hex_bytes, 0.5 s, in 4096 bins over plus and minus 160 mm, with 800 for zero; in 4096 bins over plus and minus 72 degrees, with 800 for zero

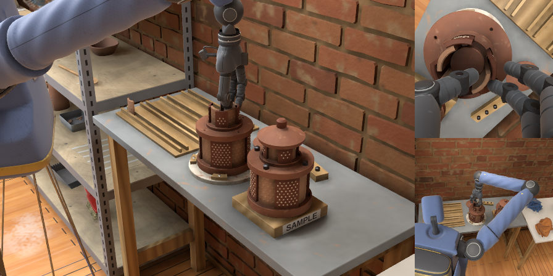R 47 640 1477, 1 100 3, 37 -3 93, 24, tips 0 -19 176, 15 38 178, -15 17 177. Base. Camera 826, -1 45 89, 100 3 0

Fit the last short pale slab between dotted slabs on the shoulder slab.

81A81565B80C8017E4D4F8007F480C80080080080080880F800800800
